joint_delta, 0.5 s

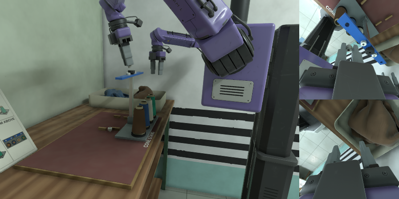R joints 120 69 71 111 -38 -117 14, 457 -309 236, 0 0 -100, 91 -41 0, 50. L joints 145 33 51 103 -3 -95 122, 423 103 309, -20 -19 -96, 72 -69 -2, 17. Torso joints 736. Base. Camera 62 762 341, 37 -90 -23, -92 -38 3

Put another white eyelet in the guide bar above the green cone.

R500499500499501500500500 L360231584202571422411492 B500500500
